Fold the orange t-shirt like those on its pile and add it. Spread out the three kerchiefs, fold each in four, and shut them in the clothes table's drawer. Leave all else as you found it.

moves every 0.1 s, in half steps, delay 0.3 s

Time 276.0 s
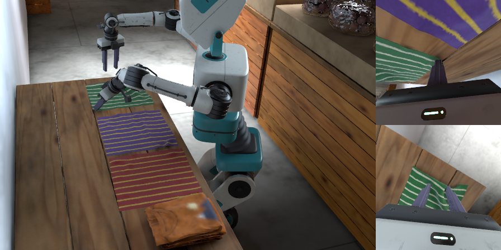C532 R416741763494600507582501558055e494674772 L405762697445579528455501411000e462678612

R541512505494530494500
R524508502496518496500
hold
hold
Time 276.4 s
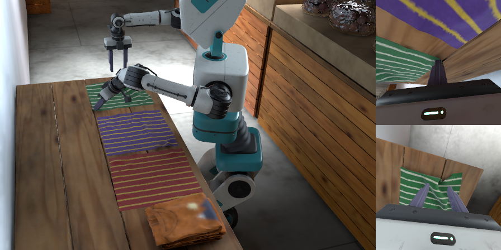C532 R426743764499600502593501536060e501674778 L405762697445579528455501411000e462678612

hold
hold
hold
R499528482500500498505 L502514496
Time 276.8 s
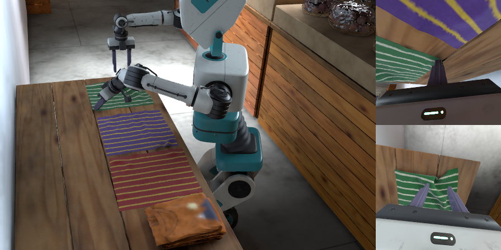C532 R428744764500600501595500531060e502675779 L405762697445579528455501411000e462678612

R501554466500500498509 L502512496
R501560464
R500550470498500500504 L502510496
R501542482
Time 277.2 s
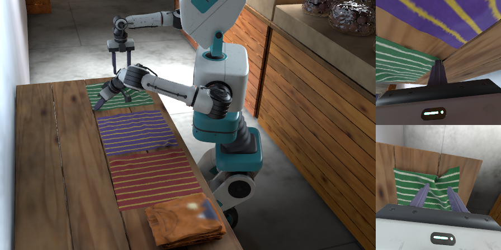C532 R428750761501600501595499531068e500676778 L405762697445579528455501411000e462678612

R499534492
R500528498
R500526498
R500520500
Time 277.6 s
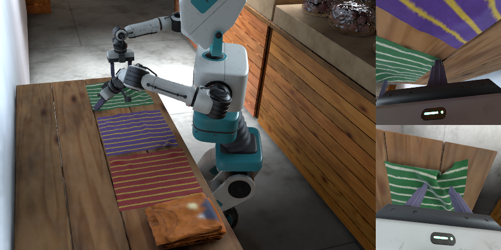C532 R428758756501600500595499531072e499679778 L405762697445579528455500411000e462678612

R498514500
Re500494498
hold
hold
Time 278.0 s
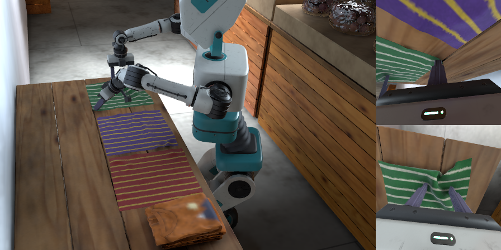C532 R428763756501600500595499531072e498681778 L405762697445579528455500411000e462678612

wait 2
R500502500
R500502502500498502500 L502508496
hold
R500502500
R500504498
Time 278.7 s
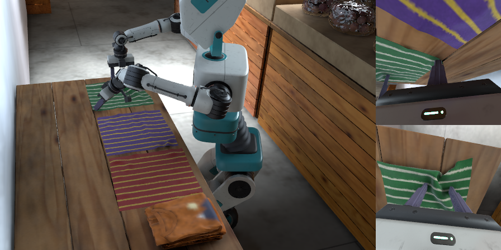C532 R428763756500600500595500531072e499680778 L405762697445579528455500411000e462678612

R500506500
R500504504 L500508502498500500500
R499506508500500500505 L499508508
R497506518 L497506514500500500500
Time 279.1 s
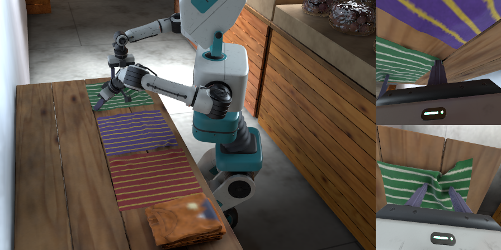C532 R428764756500600500595500532072e499681778 L405762696445579528455500411000e462678612

R496506526500500500510 L496504522
R495506533 L494502531502500502500
R495506537500500500505 L495500535
R493506541 L493498535502500504500
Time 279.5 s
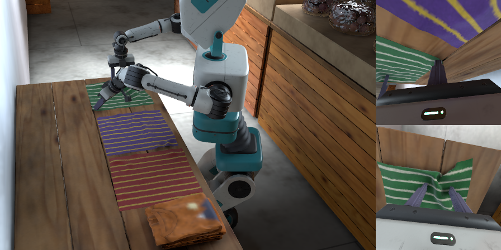C532 R428764758500600500595500532082e499681778 L405762698445579527455500411000e462679615

R494506545500502500506 L491496537
R494506545 L491496539502500504500
R494506545500500500504 L489498539502500504500
R495506543 L487500537502500504500
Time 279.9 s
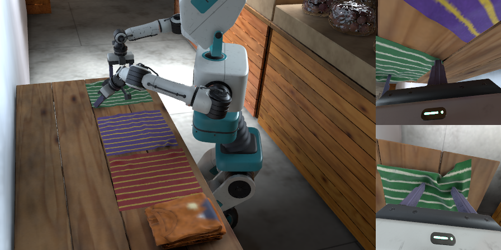C532 R426764766500600500595500532093e499682779 L403762705443577528455500411000e464681621

R495506539502500500504 L487502535502500504500
R497506534 L489502533502500504500
R496506528 L490504527
R498506522 L491502519500500502500
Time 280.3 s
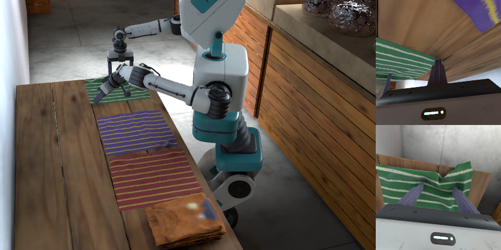C532 R425764775500600499595500532100e499683779 L401761713441575529455500411000e466685629

R499506516 L493502513
L496502506500500502500
R500500500500500500500 L500500500500500500500
L498500500
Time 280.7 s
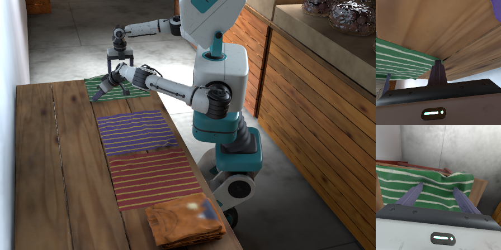C532 R424764780500600500595500532100e498684778 L399762718440574530455500410000e468688633

hold
hold
L502500502
hold
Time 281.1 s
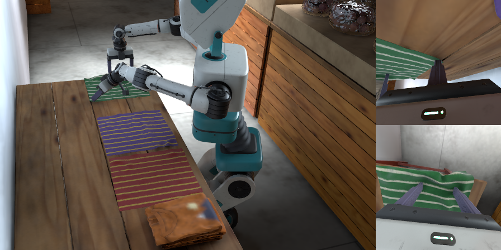C532 R424764780500600500595500532101e498684778 L398762718440574529456500410000e468688633

R500502500 L502502500
R500504498 L502506500500502500500
L502508498e495510492
R500504498
R500504498
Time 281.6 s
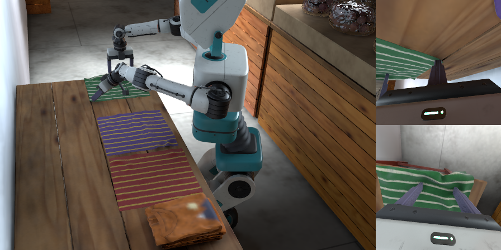C532 R424764780500600500595500532101e498684778 L398762718440574530456500410000e468689633

R502504496 L502506496500502498500
R503504492 L503506490e491506485
R505504486 L505506484
R507504481 L507506481498502498500
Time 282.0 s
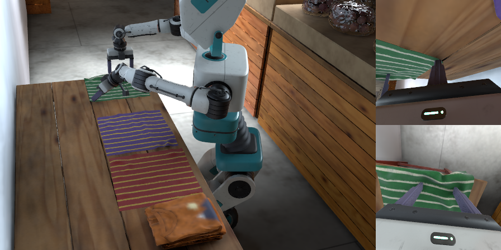C532 R424764779500600500595500532101e499684778 L398762718440574530455500411000e467689631

R508504479 L506506477
R508504475 L508506473498502496500
R510504469 L509506467498504496500
R509504467 L511506467498504496500
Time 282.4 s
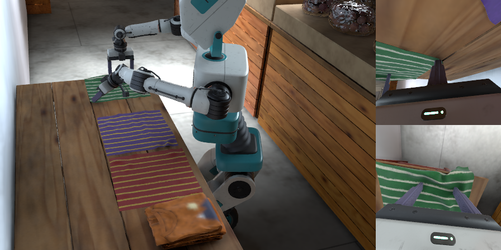C532 R425764777500600500595500532101e499684779 L399762715441574531454500411000e466689628

R511504467 L511506465498504496500
R511504465 L509506465498504496500
R511504465 L509506463498504496500
R511504465 L511506463498504496500
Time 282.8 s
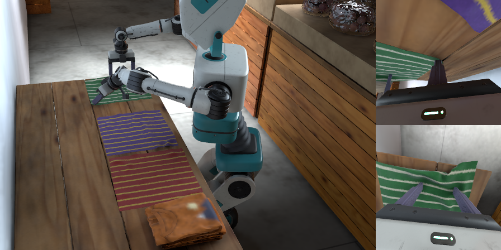C532 R427764771500600500595500532101e501683780 L401762709442575532451500413000e463686621

R511504467 L511506465498504496500
R512504469 L509506467498502496500
R510504471 L510506469496502496500
R508504473 L510506473496504496500
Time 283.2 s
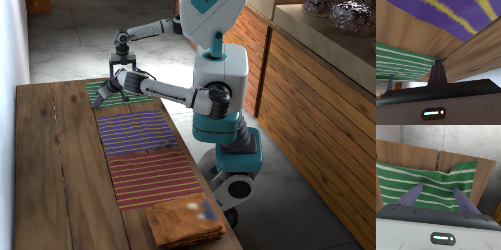C532 R430764763500600500595500532101e502682780 L404762701445577533448500414000e461682611

R506504477e498494498 L508506475
R507504481e498492498 L505506482
R505504486 L503506486
L503506492
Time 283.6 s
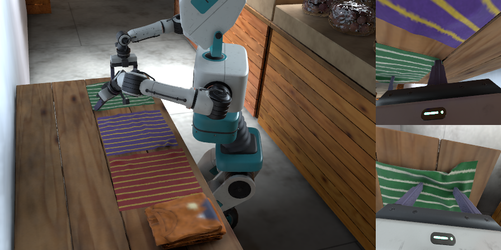C532 R432764757500600500595500532101e502682780 L406762695447578534446500416000e461680605

R502504496
L500506496
hold
L500506498500500498500
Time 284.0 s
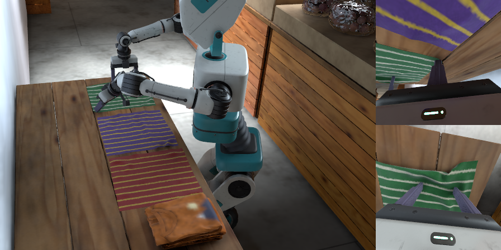C532 R432764755500600500595500532101e502681780 L407762693447578534446500416000e460680604

hold
L500506498498500498500
hold
hold
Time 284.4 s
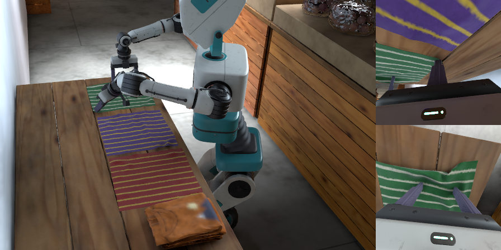C532 R433764755500600500595500532101e502681780 L407762693447578534446500416000e460680604

R500476500500498500497 L504482496498498496500
R500452500500494500493 L508460493495496492500
R498452498500488500494 L509452491495494492500
R496470498500482500489 L509462487495492490510
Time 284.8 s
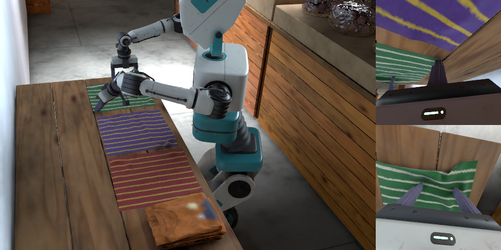C532 R433763755500600500595500532101e502680780 L407762693448579533446500416000e461679604

R490482497502474502500 L511468483497488490507
R486486495502468502491 L514470479497484490509
R481488493502466502500 L518472474495484488500
R477490492502468502495 L522476470495486488500
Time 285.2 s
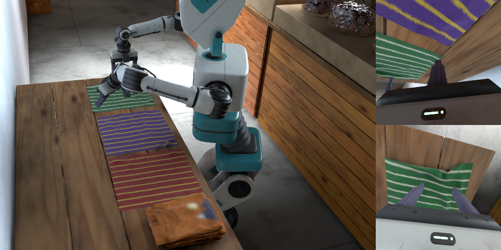C532 R432755754500600500591500542094e502678780 L409753691452583528450501413000e462673603

R471490488502468502500 L524478468495486490500
R469490486502468502495 L525478464495484490505
R467494487502468504500 L525480462495484488500
R465494487502468504494 L527482460497484488500
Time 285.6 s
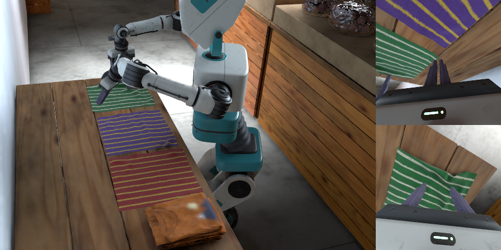C532 R427752753498600502577501563079e498678777 L413747685456587520461502408008e463668601

R465494487502468504500 L529482460497484488500
R467494487502466504495 L529482458495484488505
R467498489502466502500e480496477 L529484458495484488500
R469498488502468502496 L531484459495484488503
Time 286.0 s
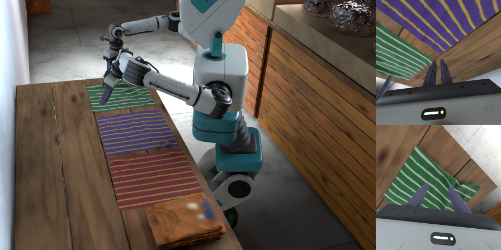C532 R420750750495600502559501581068e493678773 L419742676461591513473502404013e465664596

R471498490502468504500 L529484460495484488500
R475500492502468504497 L529482460497482488505
R477502492502470504500 L529484456499476488500
R477504490500472506497 L528484452501470488505
